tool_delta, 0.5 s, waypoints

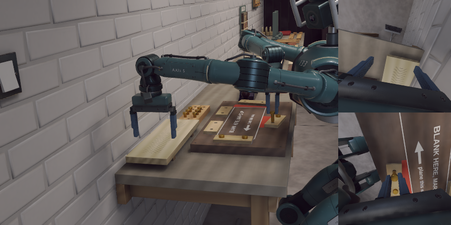R 357 432 1507, 0 100 1, -95 -1 31, 19. L -70 396 1211, 1 100 1, -95 0 30, 110. Base. Camera 523, -2 27 96, 100 6 0

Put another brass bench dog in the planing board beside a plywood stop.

R500499533499500500491 L500500500 B500500500
